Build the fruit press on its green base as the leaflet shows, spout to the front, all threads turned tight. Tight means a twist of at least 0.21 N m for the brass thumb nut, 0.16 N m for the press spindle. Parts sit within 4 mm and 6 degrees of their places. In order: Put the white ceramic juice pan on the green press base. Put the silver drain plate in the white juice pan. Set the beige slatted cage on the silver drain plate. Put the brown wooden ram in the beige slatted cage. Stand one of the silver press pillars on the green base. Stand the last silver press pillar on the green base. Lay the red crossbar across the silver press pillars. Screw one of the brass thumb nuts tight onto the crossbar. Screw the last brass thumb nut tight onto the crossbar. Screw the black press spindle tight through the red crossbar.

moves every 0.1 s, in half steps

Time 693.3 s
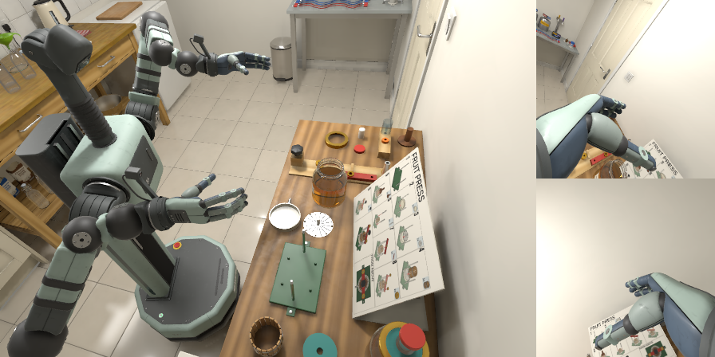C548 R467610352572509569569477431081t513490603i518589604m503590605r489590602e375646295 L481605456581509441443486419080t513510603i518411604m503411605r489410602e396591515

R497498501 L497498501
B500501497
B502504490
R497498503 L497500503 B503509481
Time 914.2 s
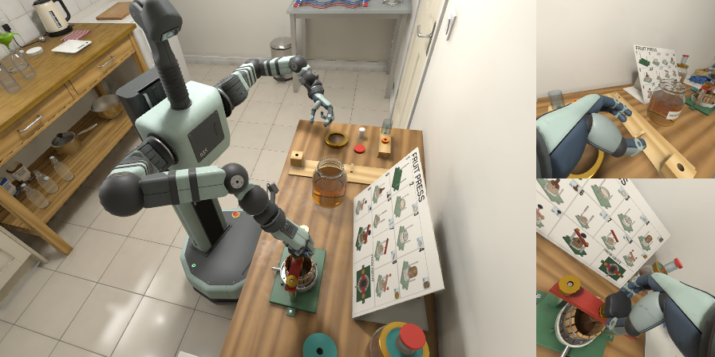C548 R500681355500600502589501454042t512512605i520566605m506566605r492536546e414612352 L531687494463557427411500545041t513488605i520434605m505434605r492466555e466666572

R524500498499478504500t501507500i499496500m500497500
R538500511497476501500t499501500i500502500m500502500
R551500524499476497500
R559502512499476497500t500508500i501505500m500504500
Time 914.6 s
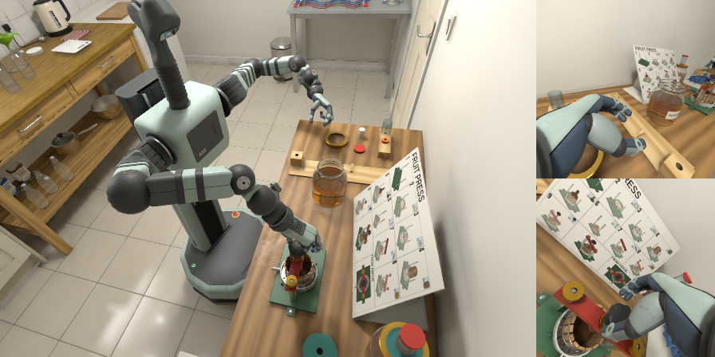C548 R505681357498600501594502466051t512501604i519564605m506565605r492536546e419613354 L530687494463557427411500545041t513488605i520434605m505434605r492466555e466666572

R555502489499474497500t498509500i501503500m500503500
R533502465500474500500t496506500i501504500m500504500
R508500454501474498500t495498499i500506500m500507500r500499502e500522487
R480498459501476498500t496494499i500507500m500507500r500499504e480520478 L494496498500500500500
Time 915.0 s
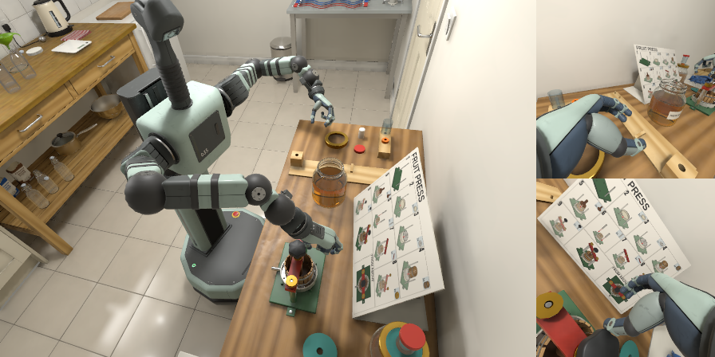C548 R516682353498600501599502486047t514510605i521570605m506571605r492536547e424616354 L531687494463557427411500545041t513488605i520434605m505434605r492466555e466666572

R460500469498476499500t496492499m500504500r500499504 L494496500
R448502492500474500500t498488500r500499505
R445500519500474500500t501487500r500499504
R458500542500474500500t504489500r500499504 L497498501
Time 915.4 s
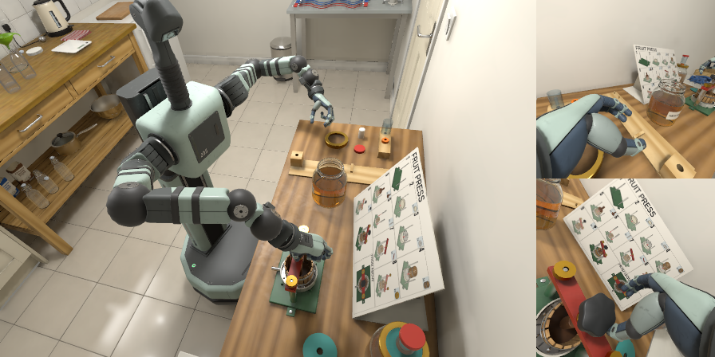C548 R506682351498600500600502503058t506504604i520575605m506575605r492534553e415617350 L530687493463557427411500545041t513488605i520434605m505434605r492466555e466666572

R478500558500474500500t507493500m499500500
R507500560500476500500t507498501
R530500548501476498500t507502501r500500501
R543500528501476498500t504505501
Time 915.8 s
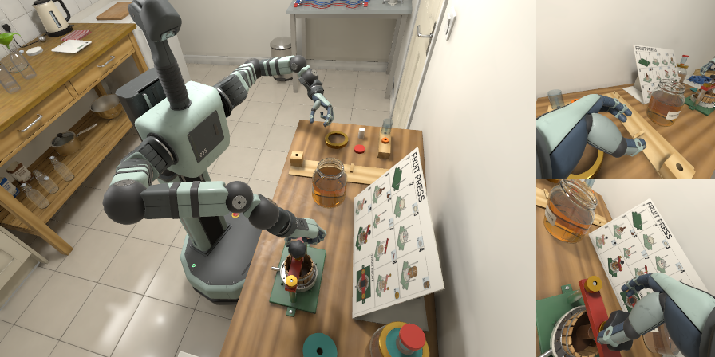C548 R506682362498600500598502521068t515494604i520575605m505575605r492534555e416616351 L530687494463557427411500545041t513488605i520434605m505434605r492466555e466666572

R547498504500476500500t501509501
R536498476500476500500t497510501
R517500457499474497500t495509500
R490502450499474497500t493503500
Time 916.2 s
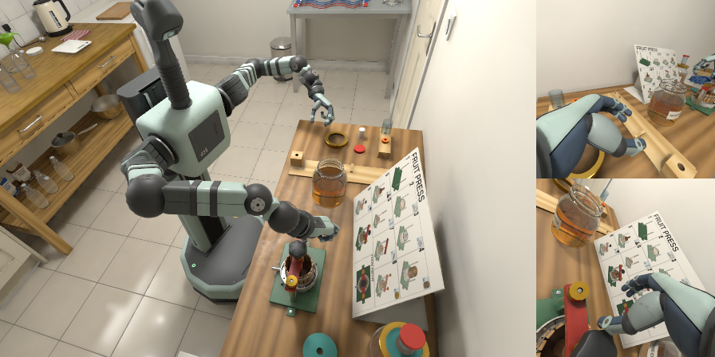C548 R515682361498600500592502538053t522509605i520575605m505575605r492534555e425618354 L531687494463557427411500545041t513488605i520434605m505434605r492466555e466666572

R465504454500476500500t491498500
R445506475500476500500t490490500
R434508500500476500500t494484500
R441506528500476500500t501483500
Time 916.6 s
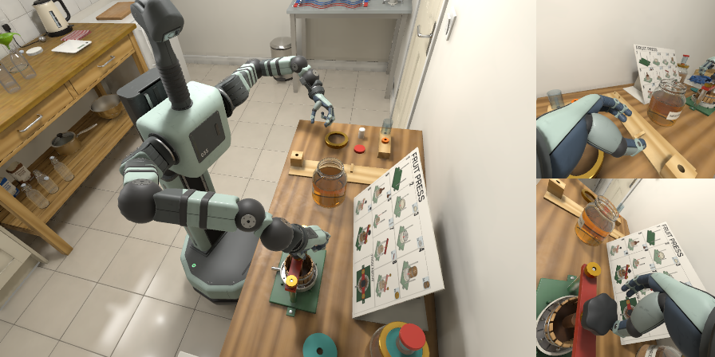C548 R507682355498600499584502554052t502510603i520575605m505575605r492534555e419617352 L531687493463557427411500545041t513488605i520434605m505434605r492466555e466666572

R461502552500474500500t507488500
R490500560500474500500t510496501e508502503
R516500557502476501500t510501501
R538500537503476499500t506506501
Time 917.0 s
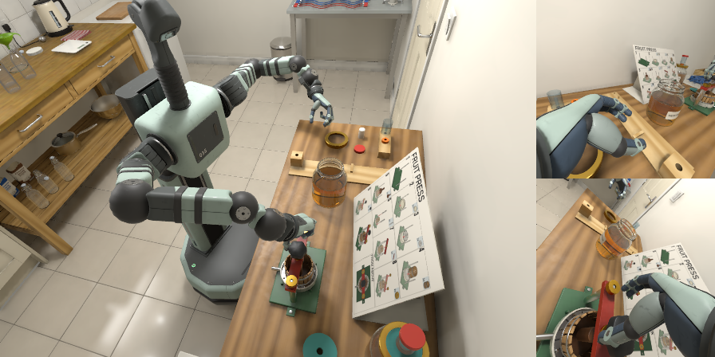C548 R503683366498600499573502568068t515494604i520575605m505575605r492534555e419617352 L530687493463557427411500545041t513488605i520434605m505434605r492466555e466666572

R547500512501474498500t501508500
R539502484499474497500t496509500
R526502461499474497500
R499504447500474500500t490500500
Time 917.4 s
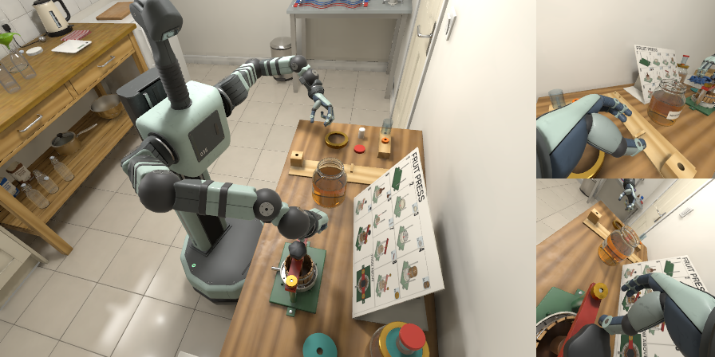C548 R512682366498600499560502580051t521511604i520575605m505575605r492534555e431618358 L531687494463557426411500545041t513488605i520434605m505434605r492466555e466666572

R472506446500476500500t490494500
R447506456501476498500t492489500
R437504469501476498500t498487500
R448500484502482501500t504490501
